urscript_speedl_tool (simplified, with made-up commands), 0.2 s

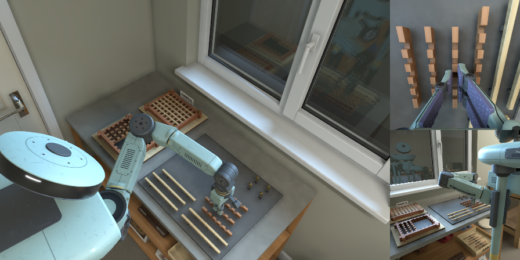R 147 1211 648, 0 100 0, -72 0 -69, 9. Base. Camera 1250, 3 75 66, 100 -4 0

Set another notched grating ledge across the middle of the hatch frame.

speedl(in_tool([0.000, 0.000, -0.040, 0.00, 0.00, 0.00]), a=5)
rq_move(255)
set_base([0.000, 0.000, 0.00])
